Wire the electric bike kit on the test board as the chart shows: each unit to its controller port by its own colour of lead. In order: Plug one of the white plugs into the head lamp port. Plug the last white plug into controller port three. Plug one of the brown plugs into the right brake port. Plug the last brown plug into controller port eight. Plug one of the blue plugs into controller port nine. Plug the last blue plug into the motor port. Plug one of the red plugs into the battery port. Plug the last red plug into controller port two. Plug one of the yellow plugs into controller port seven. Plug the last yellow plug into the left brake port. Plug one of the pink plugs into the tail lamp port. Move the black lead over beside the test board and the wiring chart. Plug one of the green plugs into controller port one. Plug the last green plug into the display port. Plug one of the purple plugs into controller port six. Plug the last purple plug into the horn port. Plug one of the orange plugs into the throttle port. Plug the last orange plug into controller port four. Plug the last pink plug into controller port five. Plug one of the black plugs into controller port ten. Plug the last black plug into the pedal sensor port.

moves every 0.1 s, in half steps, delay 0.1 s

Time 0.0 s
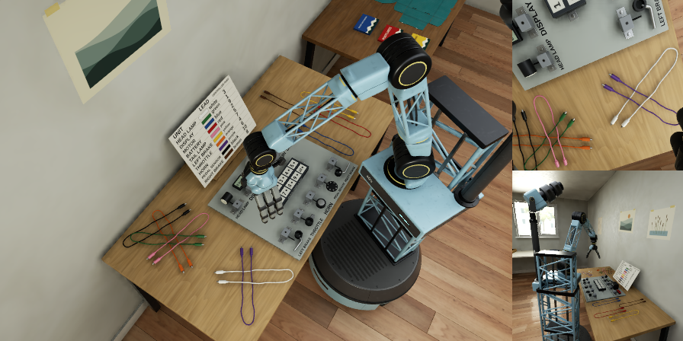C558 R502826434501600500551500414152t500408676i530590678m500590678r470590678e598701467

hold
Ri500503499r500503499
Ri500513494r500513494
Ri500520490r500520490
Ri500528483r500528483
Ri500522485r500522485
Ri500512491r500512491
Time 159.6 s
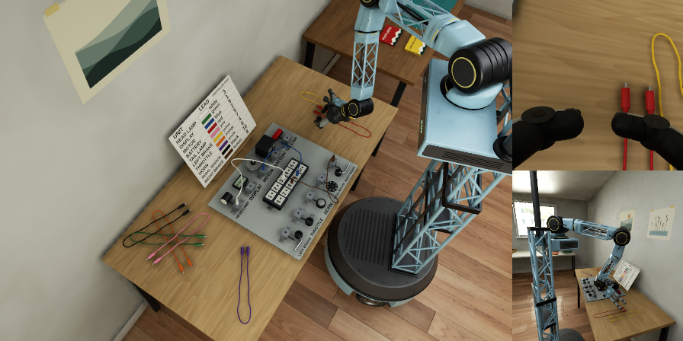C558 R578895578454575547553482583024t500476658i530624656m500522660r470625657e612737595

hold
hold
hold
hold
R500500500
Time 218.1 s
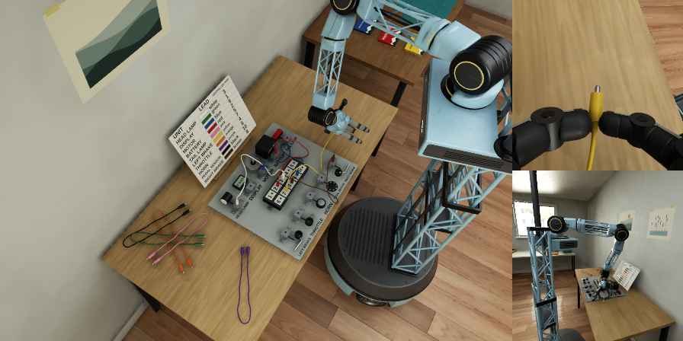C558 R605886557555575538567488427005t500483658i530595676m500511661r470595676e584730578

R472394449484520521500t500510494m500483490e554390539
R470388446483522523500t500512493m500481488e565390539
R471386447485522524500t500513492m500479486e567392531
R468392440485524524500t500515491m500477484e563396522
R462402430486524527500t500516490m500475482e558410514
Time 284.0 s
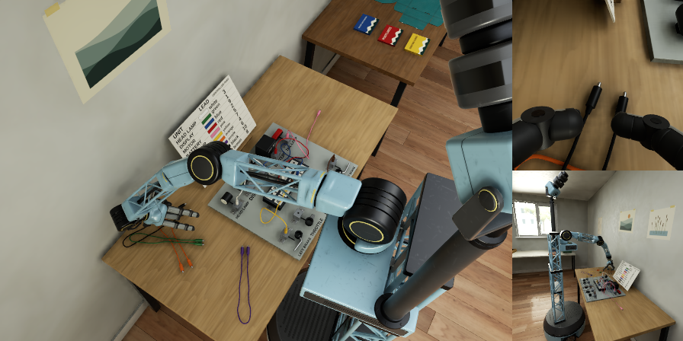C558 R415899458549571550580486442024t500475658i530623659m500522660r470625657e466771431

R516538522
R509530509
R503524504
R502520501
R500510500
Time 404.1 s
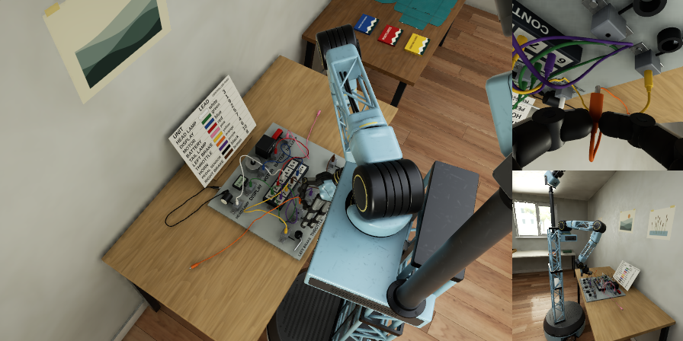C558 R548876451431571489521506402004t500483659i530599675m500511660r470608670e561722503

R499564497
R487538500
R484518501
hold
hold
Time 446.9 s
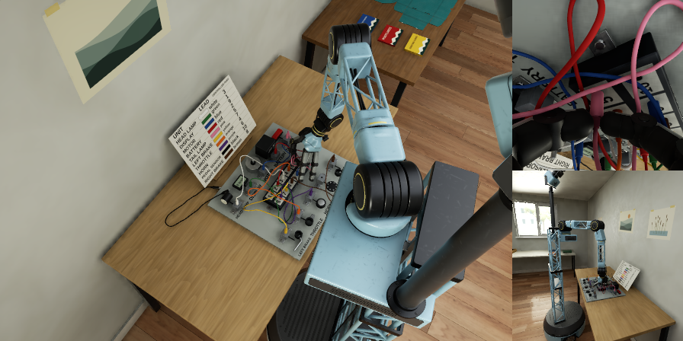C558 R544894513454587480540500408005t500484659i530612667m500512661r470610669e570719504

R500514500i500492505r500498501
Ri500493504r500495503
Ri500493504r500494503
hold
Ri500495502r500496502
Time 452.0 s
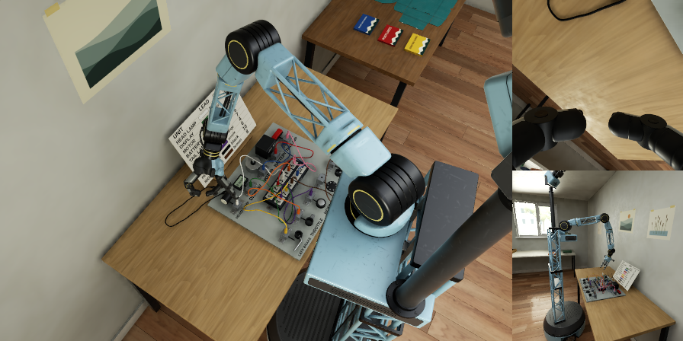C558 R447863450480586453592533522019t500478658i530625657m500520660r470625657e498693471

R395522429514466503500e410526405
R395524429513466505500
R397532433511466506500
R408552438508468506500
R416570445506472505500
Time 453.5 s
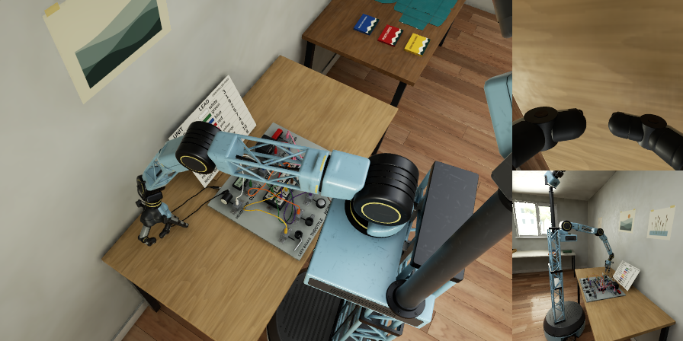C558 R402899422497591458564534569019t500478658i530625657m500520660r470625657e462739423

hold
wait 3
R499500502
hold
hold
R502500501
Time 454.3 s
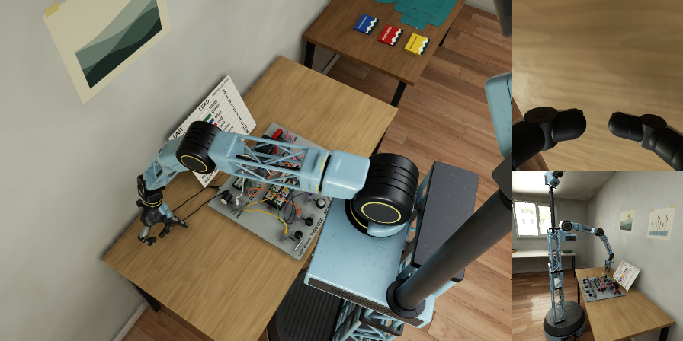C558 R402899422497591458565534569019t500478658i530625657m500520660r470625657e462739423

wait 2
R497502492499500502500
R497504485
R497502485i500499501
hold
Ri500497503
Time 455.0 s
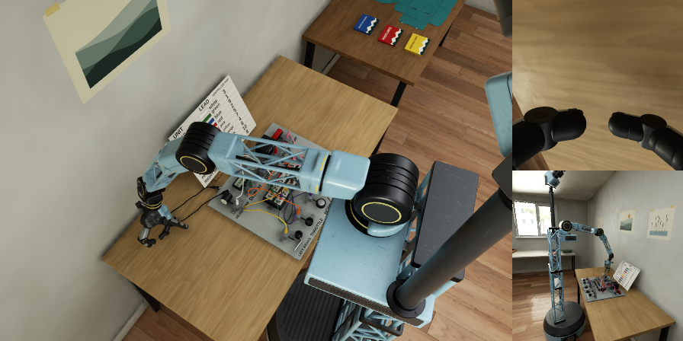C558 R402899420496591459564534569019t500478658i530627655m500520660r470625657e461739422

hold
hold
R496502487
R490502468i500499501
R484502449
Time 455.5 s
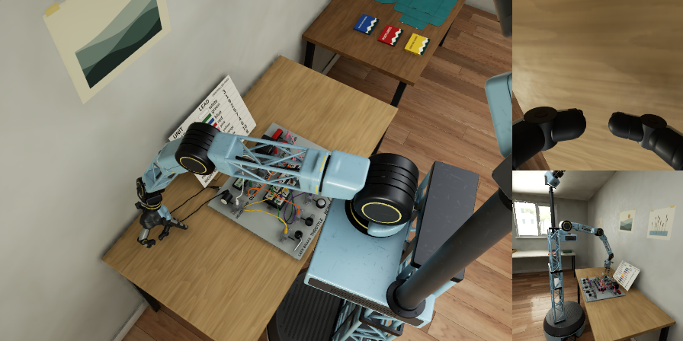C558 R401899419496591459564534569019t500478658i530626656m500520660r470625657e461739421

R481500438496498500500i500497503
R481500436
R484500435496500498500i500496503
R488502433496502498500
R490502432
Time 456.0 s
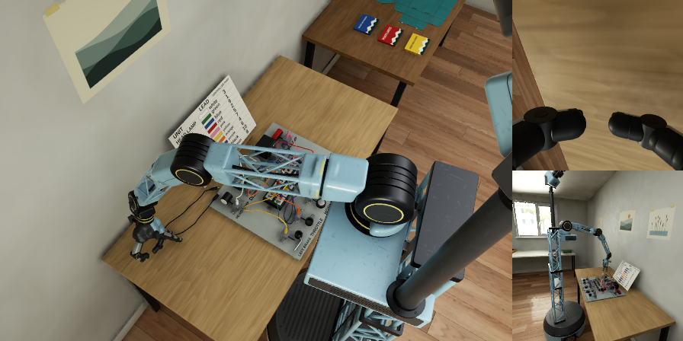C558 R397899404498591458564534569019t500478658i530626656m500520660r470625657e458740411

R494500434496502500500
R497500433496502500500i500496503
R500500435496502500500i500498502
R506500433496504498500
R514502444496504498500e497492489
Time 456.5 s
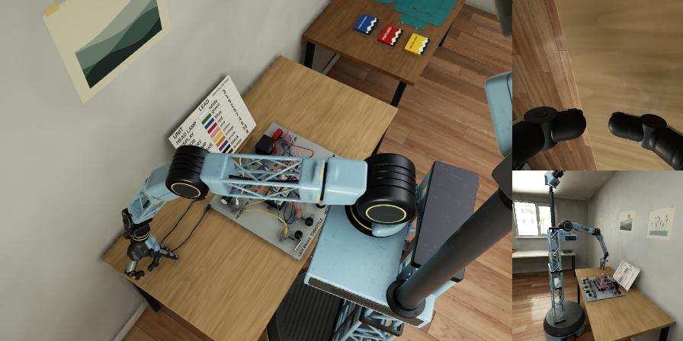C558 R395899384498590456566534567019t500478658i530625656m500520660r470625657e455738400

R517500455496502500500i500496504
R514500473496502500500
hold
hold
Ri500496504
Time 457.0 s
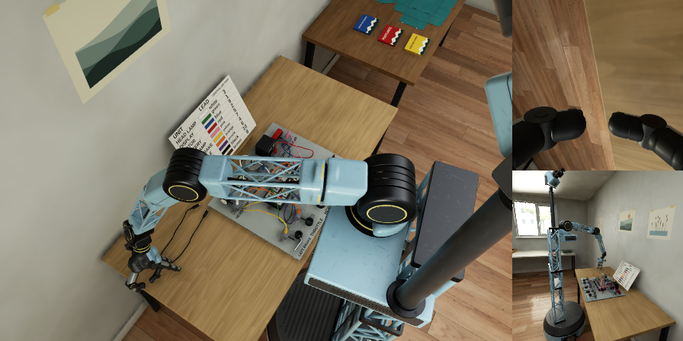C558 R398899376499590455568534565019t500478658i530625656m500520660r470625657e455736398

R503502499
R510502489
R518502473496500500500
R531502458494500499500i500495504
R541502447492498498500
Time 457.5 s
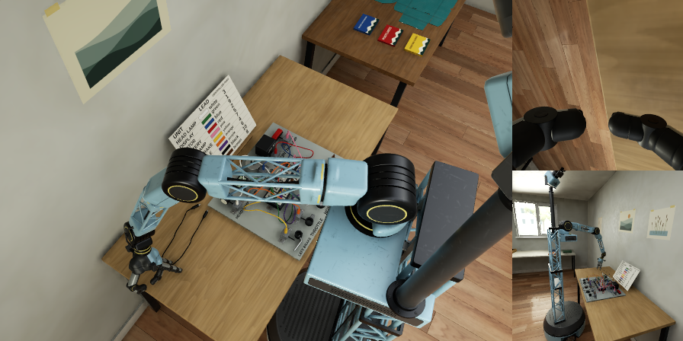C558 R399899373499589455568533565019t500478658i530625657m500520660r470625657e455735397

R548502442492498498500i500496503
R553504442492500498500i500497502
R556504444492500498500i500497502
R559502447490500497500i500496503
R562502451490500497500i500495505
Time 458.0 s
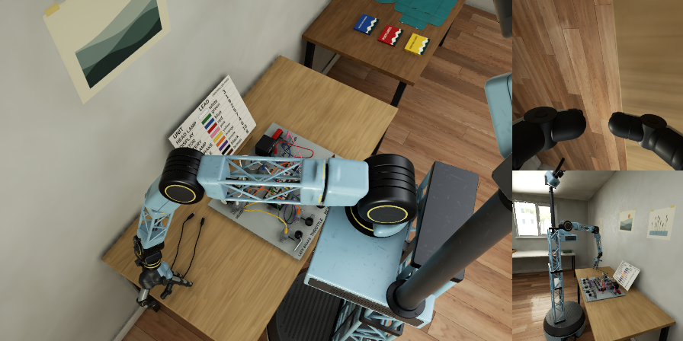C558 R412899359502588453568534566019t500478658i530625656m500520660r470625657e454730395

R563504454492500498500e503502529
R565504453492500498500e504504531
R566502456492498498500i500495504e505504534
R567502458492500498500e505508534
R568504461492500498500e506512539
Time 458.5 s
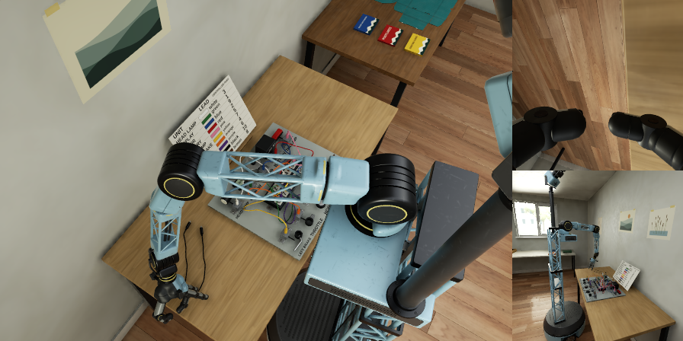C558 R428898346505587450568534566019t500478658i530625657m500520660r470625657e454727396

R570504462492500498500e509514548
R570504465492500498500i500495504
R570504465492500498500i500495505
R569504466492500498500i500494505
R560504471i500495504
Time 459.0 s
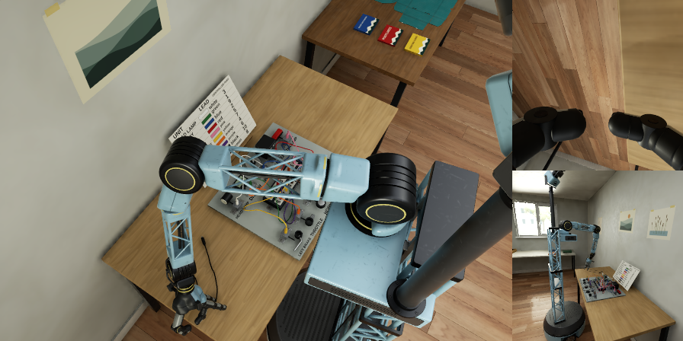C558 R446898336508585449567533566019t500478658i530625657m500520660r470625657e455728402

R548502478491502500500i500495504
R529490488
R509472500i500495504
R495460509i500499501
R494456511i500503497
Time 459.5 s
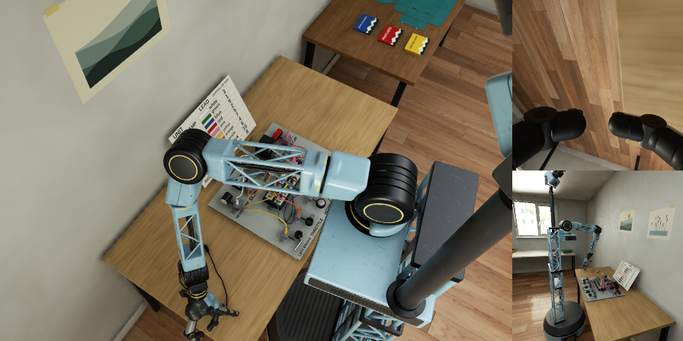C558 R456895331509584446568534565019t500478658i530620660m500520660r470625657e457729410

R497470505i500505496
R499488502
hold
hold
R497484510506506501500t500498500m500502500
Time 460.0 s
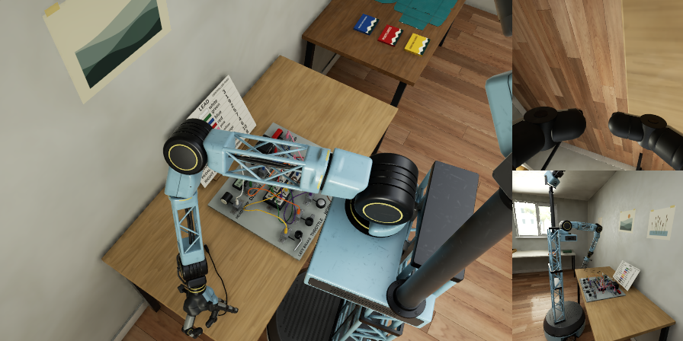C558 R455889333509583445568535564019t500478658i530625656m500520660r470625657e457724413

R494464520513514505500
R493442530521522507500
R493430539526526507500e533460587
R487418552534532509500e526436554
R478412563542540511500e516414517
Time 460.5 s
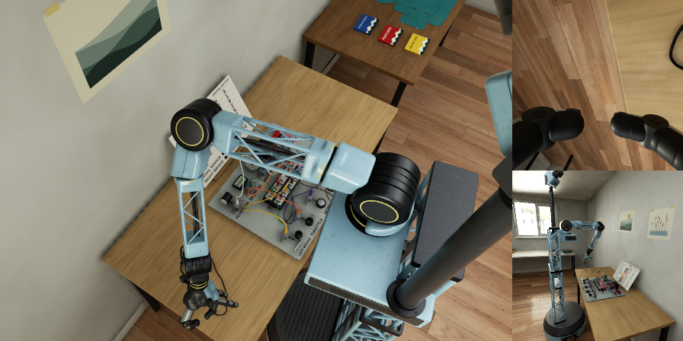C558 R454878339498590457576529558023t500476658i530625657m500522660r470625657e463717428

R471428582547544509500e504412484
R467460602549542505500e493430458
R461486613549538501500e485450438
R457498617550536499500e481466429
R459514614552538496500e474494421
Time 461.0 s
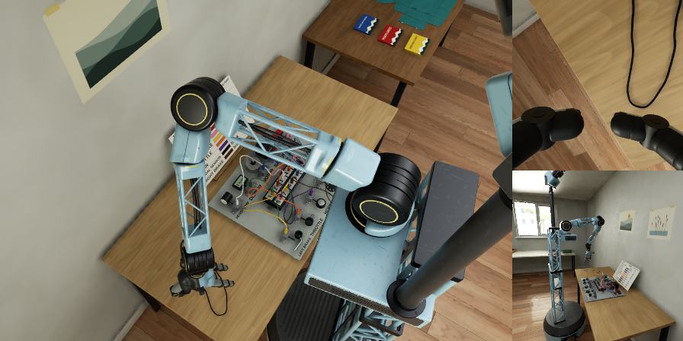C558 R446863364484599500592515536023t500476658i530625657m500522660r470625657e464697426

R460536608553538494500e467536417
R465560588552534491500e463576415
R473582560546528490500e465608416
R480594543541526490500e472628420
R484596539540522489500e482634414
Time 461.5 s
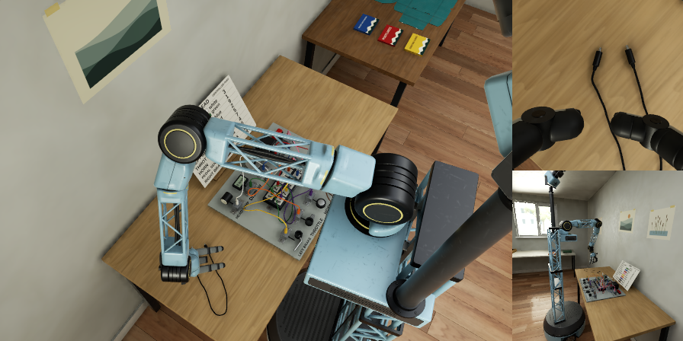C558 R437875391498589545600497509023t500476658i530625657m500522660r470625657e456709408

R486594536536520487500e489628400
R486576527528516490500e498608418
R486552518522510493500
R496532512
hold
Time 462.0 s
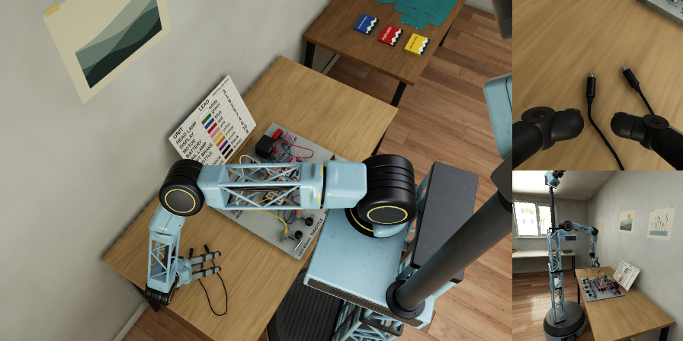C558 R434895400517573567599487489023t500476658i530625657m500522660r470625657e454739389

hold
R499500497500500500500
hold
hold
R503512515
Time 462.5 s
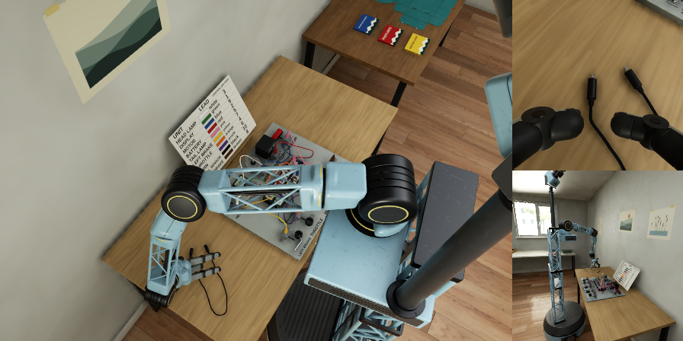C558 R434896400517571568598486489023t500476658i530625657m500522660r470625657e455741388

R504524531
R505536543
R502540544501500503500
R503538533
R501530516
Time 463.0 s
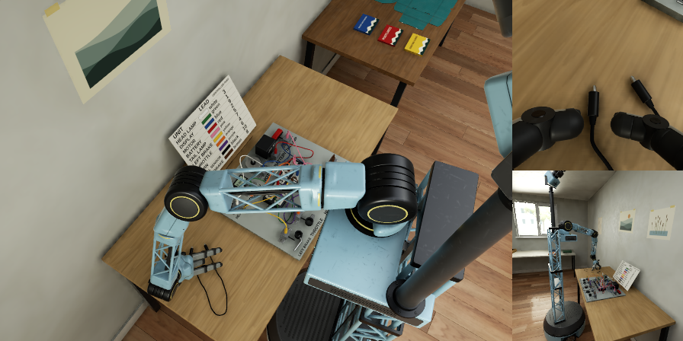C558 R435903408517571568598487489023t500476658i530625657m500522660r470625657e456747391

R502524505
R502520501
hold
hold
hold
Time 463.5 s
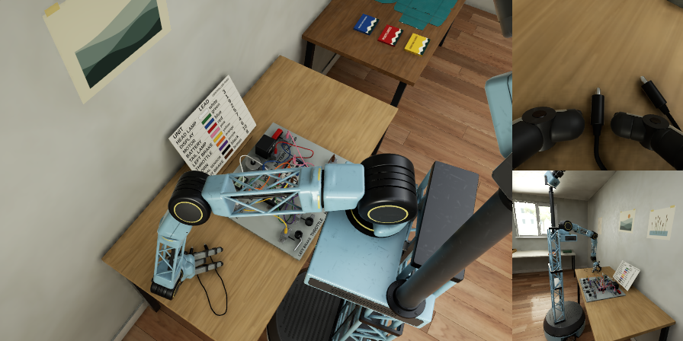C558 R435909410517571568599488489022t500476657i530625657m500522660r470625657e457752390

Rt500503501m500496500
Rt500505501m500495500
Rm500495500
R503504499m500495500
Rt500503501m500495500
Rm500495500
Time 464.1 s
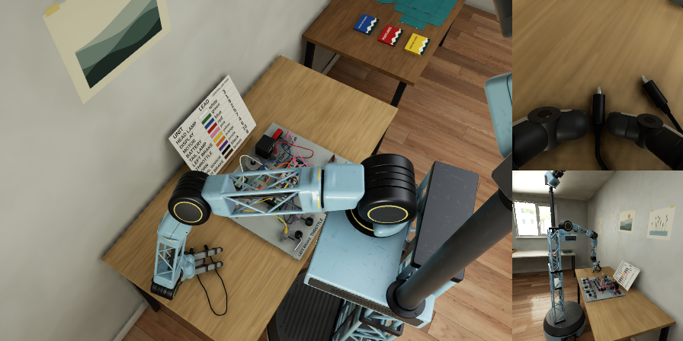C558 R434909410516571568599488489012t500481657i530625657m500516660r470625657e457752390

Rt500503500m500495500
Rt500504500m500495500
Rt500499500m500499500
Rt500502498i500497502m500494496r500498501
R504494500i500494505r500497503e500498509
